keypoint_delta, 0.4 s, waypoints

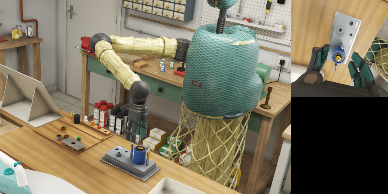R 34 866 1553, 0 100 0, 56 0 83, 66. Camera 1042, 4 39 92, 100 -9 0

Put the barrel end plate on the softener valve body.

R367494558498501502500501500
